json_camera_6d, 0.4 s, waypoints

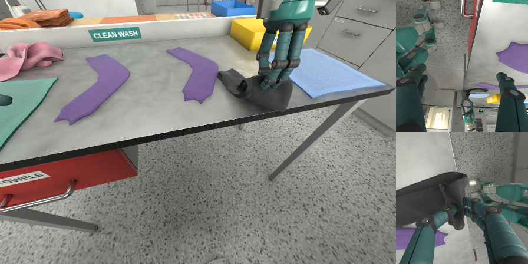R 149 -110 291, 5 80 60, 11 59 -80, 5, tips 0 -14 146, 12 7 148, -12 8 148. L -297 2 169, 56 41 72, -26 -74 62, 126, tips 0 75 145, 12 -74 147, -12 -74 147. Base. Head -15 50. Camera 1033, 0 -64 -77
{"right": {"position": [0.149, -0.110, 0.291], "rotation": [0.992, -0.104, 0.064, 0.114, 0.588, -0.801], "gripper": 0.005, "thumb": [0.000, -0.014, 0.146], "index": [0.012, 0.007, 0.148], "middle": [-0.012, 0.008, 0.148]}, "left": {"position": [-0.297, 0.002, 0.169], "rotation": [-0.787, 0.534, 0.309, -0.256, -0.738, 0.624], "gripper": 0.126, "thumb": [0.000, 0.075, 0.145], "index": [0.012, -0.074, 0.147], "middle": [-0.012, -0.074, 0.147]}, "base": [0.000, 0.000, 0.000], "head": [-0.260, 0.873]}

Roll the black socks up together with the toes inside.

{"right": {"position": [0.145, -0.122, 0.305], "rotation": [0.976, -0.173, 0.130, 0.195, 0.445, -0.874], "gripper": 0.000, "thumb": [0.000, 0.000, 0.141], "index": [0.012, -0.004, 0.143], "middle": [-0.012, -0.004, 0.143]}, "left": {"position": [-0.297, 0.002, 0.169], "rotation": [-0.787, 0.534, 0.309, -0.256, -0.738, 0.624], "gripper": 0.126, "thumb": [0.000, 0.075, 0.145], "index": [0.012, -0.074, 0.147], "middle": [-0.012, -0.074, 0.147]}, "base": [0.000, 0.000, 0.000], "head": [-0.260, 0.871]}
